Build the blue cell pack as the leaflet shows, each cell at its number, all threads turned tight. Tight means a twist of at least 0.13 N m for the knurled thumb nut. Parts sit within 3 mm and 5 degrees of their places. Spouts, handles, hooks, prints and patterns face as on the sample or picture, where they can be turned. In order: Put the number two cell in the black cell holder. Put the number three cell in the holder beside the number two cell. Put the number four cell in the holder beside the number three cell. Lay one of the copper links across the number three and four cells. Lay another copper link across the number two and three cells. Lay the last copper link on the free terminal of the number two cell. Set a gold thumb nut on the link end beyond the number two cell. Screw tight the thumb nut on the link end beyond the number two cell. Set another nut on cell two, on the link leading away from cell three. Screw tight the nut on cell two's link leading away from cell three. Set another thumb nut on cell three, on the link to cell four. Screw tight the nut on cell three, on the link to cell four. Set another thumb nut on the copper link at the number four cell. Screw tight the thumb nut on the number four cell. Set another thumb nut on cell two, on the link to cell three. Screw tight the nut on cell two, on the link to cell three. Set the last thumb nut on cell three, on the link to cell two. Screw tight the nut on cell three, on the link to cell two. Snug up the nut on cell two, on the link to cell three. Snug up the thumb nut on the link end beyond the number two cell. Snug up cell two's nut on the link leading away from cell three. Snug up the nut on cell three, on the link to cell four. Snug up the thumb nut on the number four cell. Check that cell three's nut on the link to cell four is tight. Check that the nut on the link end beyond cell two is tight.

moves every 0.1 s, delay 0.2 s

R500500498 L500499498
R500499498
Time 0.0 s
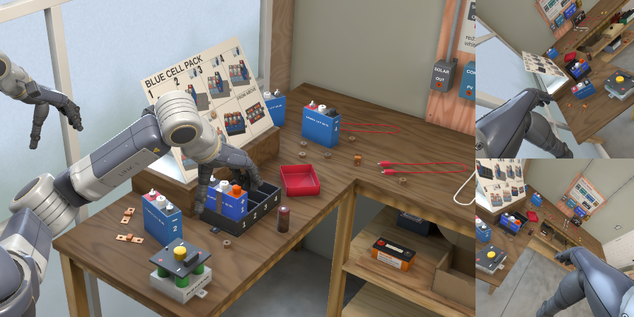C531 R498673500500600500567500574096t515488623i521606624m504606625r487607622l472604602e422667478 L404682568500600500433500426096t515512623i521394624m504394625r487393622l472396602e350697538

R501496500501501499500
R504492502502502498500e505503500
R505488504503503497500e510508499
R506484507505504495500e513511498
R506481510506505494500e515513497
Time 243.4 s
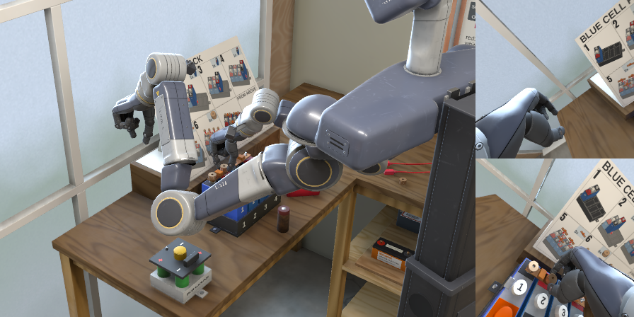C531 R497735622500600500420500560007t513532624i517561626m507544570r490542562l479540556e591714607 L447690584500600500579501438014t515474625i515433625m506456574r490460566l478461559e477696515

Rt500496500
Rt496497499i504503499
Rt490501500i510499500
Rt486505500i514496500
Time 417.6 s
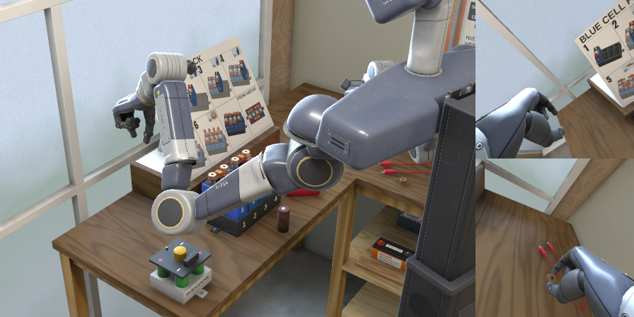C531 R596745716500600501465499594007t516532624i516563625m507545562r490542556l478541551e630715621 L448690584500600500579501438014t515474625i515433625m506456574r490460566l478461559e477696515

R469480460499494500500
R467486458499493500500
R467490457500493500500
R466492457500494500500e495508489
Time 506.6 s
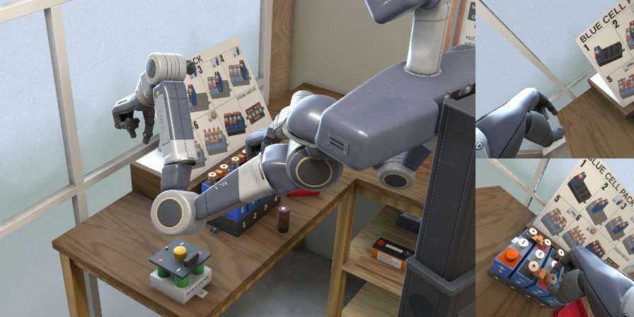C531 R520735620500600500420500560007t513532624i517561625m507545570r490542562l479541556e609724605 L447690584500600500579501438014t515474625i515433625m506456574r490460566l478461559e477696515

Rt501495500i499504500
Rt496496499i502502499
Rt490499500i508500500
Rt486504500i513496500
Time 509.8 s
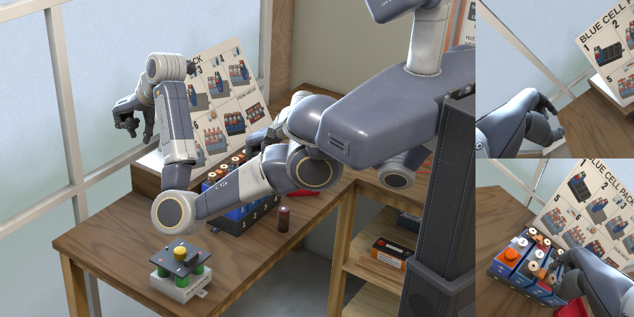C531 R520735621500600500420500560000t504537624i527556625m507545570r490542562l479541556e609724605 L448690584500600500579501438014t515474625i515433625m506456574r490460566l478461559e477696515

Rt512508497i494491495
Rt512509497i495490496
Rt512511496i496489495
hold
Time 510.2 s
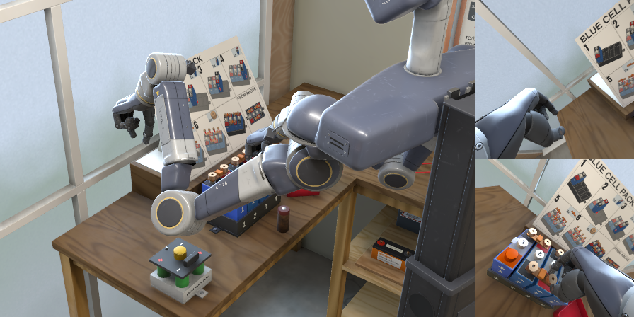C531 R520735621500600500420500560004t508533624i521559625m507545570r490542562l479541556e609724605 L447690584500600500579501438014t515474625i515433625m506456574r490460566l478461559e477696515

Rt509513496
Rt504498500i498501500
Rt502495500i498504500
hold
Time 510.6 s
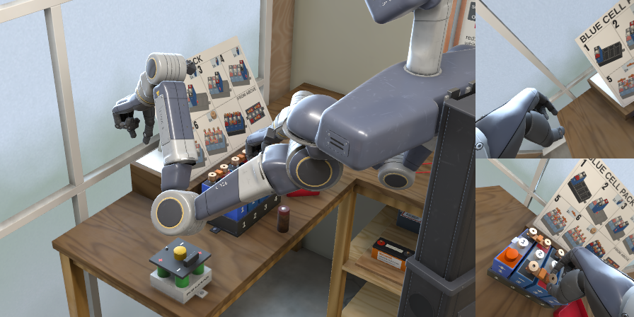C531 R520735621500600500420500560007t515531624i517561625m507545570r490542562l479541556e609724605 L447690584500600500579501438014t515474625i515433625m506456574r490460566l478461559e477696515

Rt496497500i504502500
Rt490501500i510499500
Rt486505500i514495500
Rt487507500i511493500
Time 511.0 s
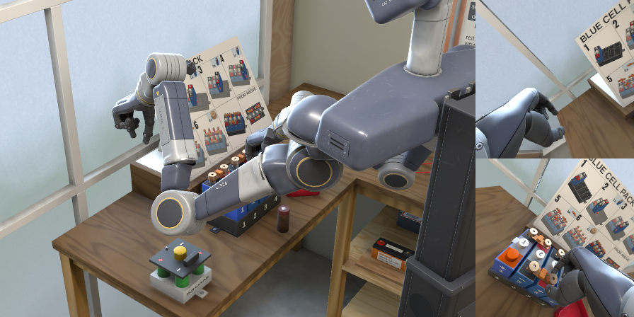C531 R520735620500600500420500560013t514527624i517565625m507545570r490542562l479541556e609724605 L447690584500600500579501438014t515474625i515433625m506456574r490460566l478461559e477696515

Rt495508500i504492499
Rt504511499i497489497
Rt510513498i493486495
Rt511508499i493488496
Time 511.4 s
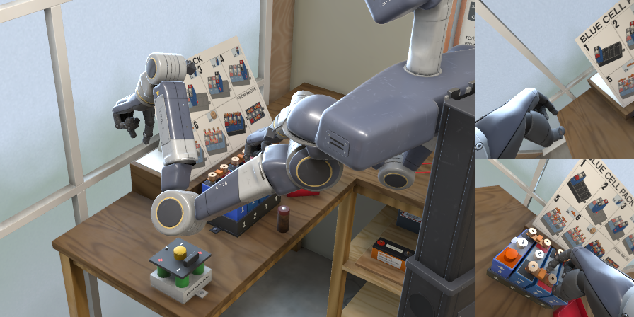C531 R520735621500600500420500560003t501534624i530560625m507545570r490542562l479541556e609724605 L447690584500600500579500438014t515474625i515433625m506456574r490460566l478461559e477696515

hold
Rt511506499i495492497
Rt511506498i495491496
Rt512507497i494491495
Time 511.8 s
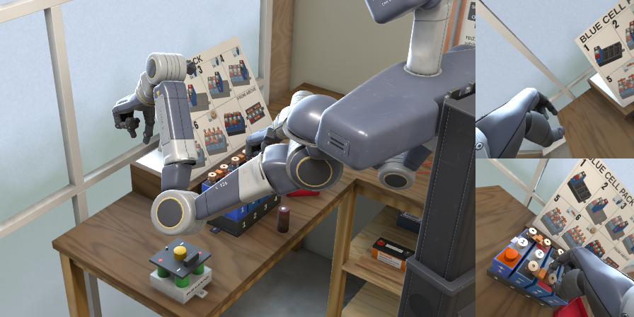C531 R520735621500600500420500560000t504537624i526557625m507545570r490542562l479541556e609724605 L448690584500600500579501438014t515474625i515433625m506456574r490460566l478461559e477696515

Rt512509496
Rt512510496i495490495
Rt511511496i496489496
Rt510512496
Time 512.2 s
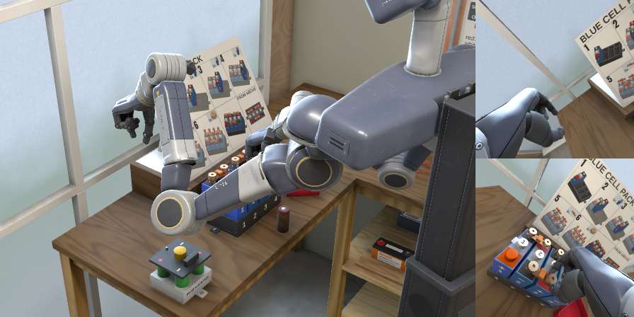C531 R520735621500600500420500560005t509533624i521560625m507545570r490542562l479541556e609724605 L447690584500600500579501438014t515474625i515433625m506456574r490460566l478461559e477696515

Rt505499500i498500500
Rt502496500i499503500
Rt501495500i500504500
Rt498496500i502503499
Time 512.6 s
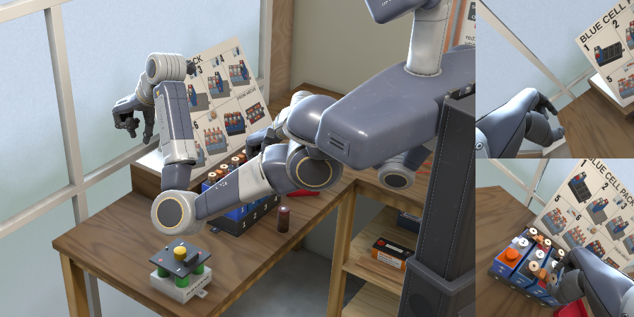C531 R520735620500600500420500560008t516531624i516562625m507545570r490542562l479541556e609724605 L447690584500600500579501438014t515474625i515433625m506456574r490460566l478461559e477696515

Rt492499500i508500500
Rt487504500i512496500
Rt486507500i513493500
Rt492508500i507492499
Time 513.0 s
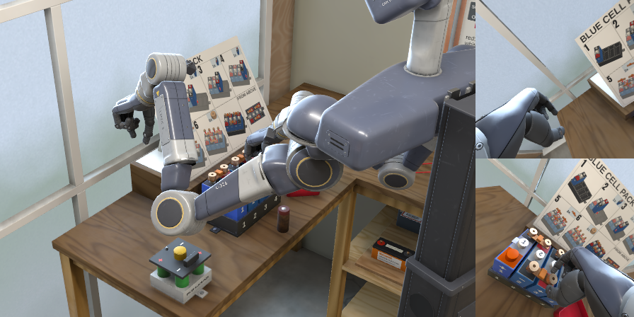C531 R520735620500600500420500560013t512527624i520565625m507545570r490542562l479541556e609724605 L447690584500600500579501438014t515474625i515433625m506456574r490460566l478461559e477696515

Rt501510499i500491498
Rt508512499i493487497
Rt510512498i492485496
Rt510507499i494491497
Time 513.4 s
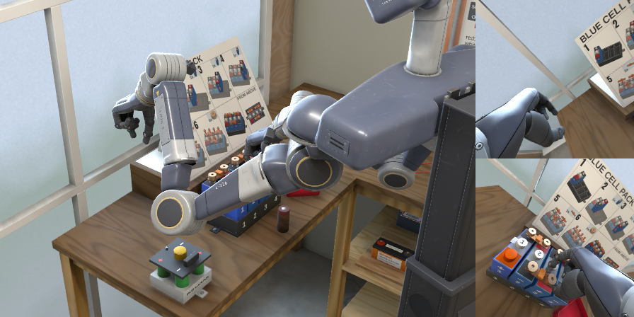C531 R520735621500600500420500560001t503536624i530559625m507545570r490542562l479541556e609724605 L447691584500600500579500438014t515474625i515433625m506456574r490460566l478461559e477696515

Rt510506499
Rt511506499i495492496
Rt512507498i495491496
Rt512508497i494491495
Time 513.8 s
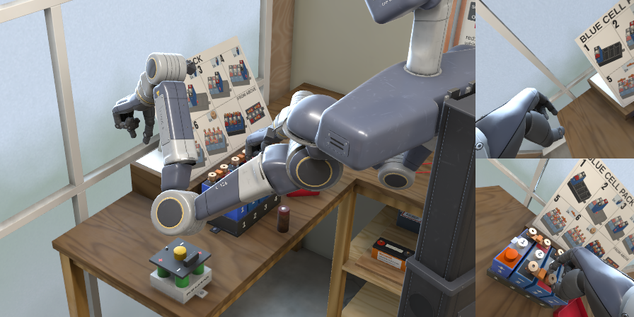C531 R520735621500600500420500560000t504536624i526557625m507545570r490542562l479541556e609724605 L447690584500600500579501438014t515474625i515433625m506456574r490460566l478461559e477696515

Rt513509496
Ri496489495
Rt510512496i497488496
Rt508513496
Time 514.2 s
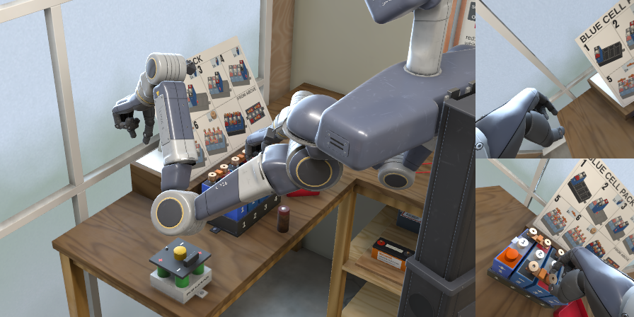C531 R520735621500600500420500560006t510532624i520560625m507545570r490542562l479541556e609724605 L447690584500600500579501438014t515474625i515433625m506456574r490460566l478461559e477696515

Rt503498500i498502500
Rt502495500i500504500
Rt499495500
Rt494497500i505502500
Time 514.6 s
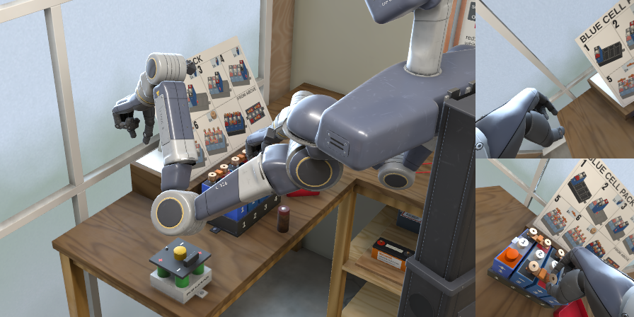C531 R520735620500600500420500560008t516531624i515563625m507545570r490542562l479541556e609724605 L447690584500600500579501438014t515474625i515433625m506456574r490460566l478461559e477696515

R502500500t488501500i510498500
Rt486506500i513494500
Rt490508500i510493499
Rt498509500i503492499
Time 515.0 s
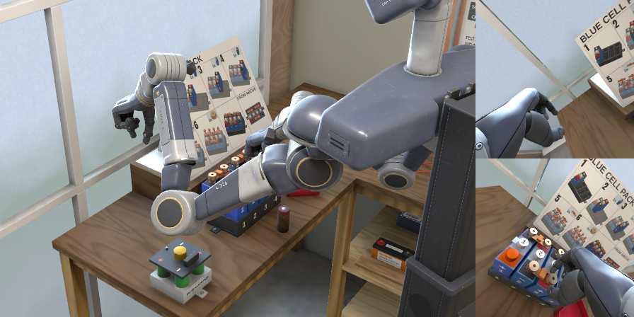C531 R520735620500600500420500560012t508527624i523564625m507545570r490542562l479541556e609724605 L447690584500600500579501438014t515474625i515433625m506456574r490460566l478461559e477696515

Rt506511499i496489497
R501499498t510512498i493486496
Rt510507499i494490497
Rt510506499
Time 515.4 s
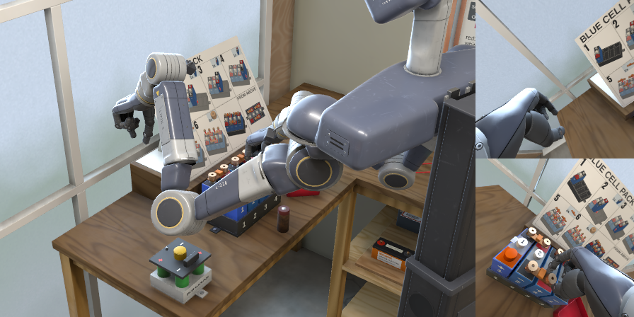C531 R520735621500600500420500560000t503536624i529557625m507545570r490542562l479541556e609724605 L447690584500600500579500438014t515474625i515433625m506456574r490460566l478461559e477696515

Rt511506499i495491496
Rt511507498i495491496
Rt511508497i494490495
Rt512509496
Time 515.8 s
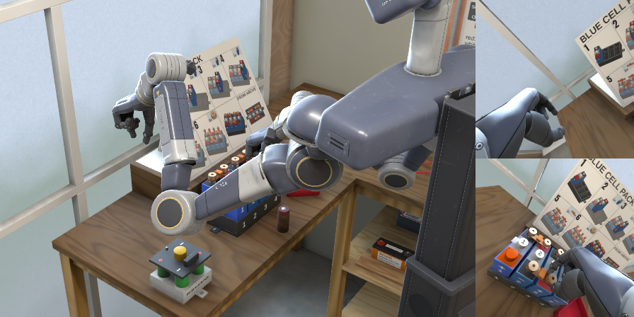C531 R520735621500600500420500560001t506535624i525558625m507545570r490542562l479541556e609724605 L447690584500600500579501438014t515474625i515433625m506456574r490460566l478461559e477696515

Ri495489495
Rt511511496
Rt509512496
Rt503499500i498500500
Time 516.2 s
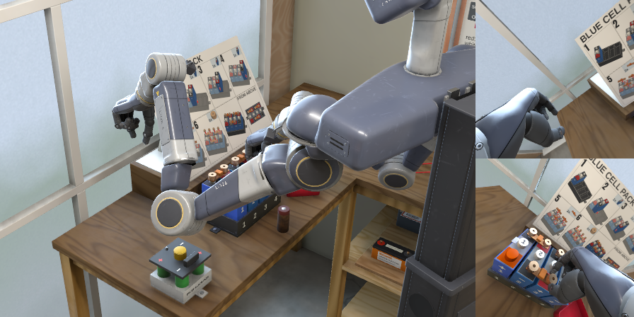C531 R520735620500600500420500560006t512532624i518561625m507545570r490542562l479541556e609724605 L447690584500600500579501438014t515474625i515433625m506456574r490460566l478461559e477696515

Rt502496500i499503500
Rt500495500i499504500
Rt497496500i503502499
Rt490499500i508499499
